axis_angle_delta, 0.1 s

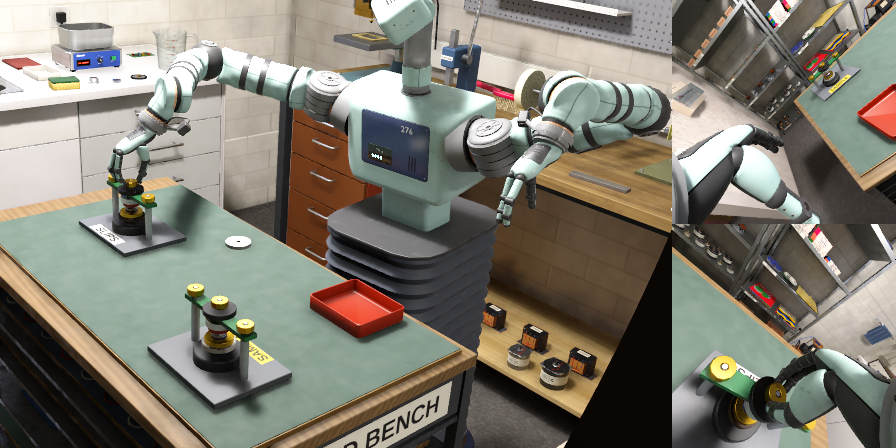R 562 -346 138, -1 0 -100, 92 -38 -1, 20, tips 13 24 104, 20 58 105, 5 57 104. L 396 459 282, 0 0 -100, -100 0 0, 81, tips 13 10 103, 18 -89 104, 3 -90 105. Camera 1547 996 767, -72 -57 -40, -64 76 7

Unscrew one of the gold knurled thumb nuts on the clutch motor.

right position: 0.0 0.0 -0.1; rotation: 0.02 -0.01 1.00 27.6; gripper: 0.6; thumb: 0.1 1.1 -0.3; index: -0.1 -0.8 -0.2; middle: 0.0 -0.6 -0.2
left position: 0.1 0.0 0.0
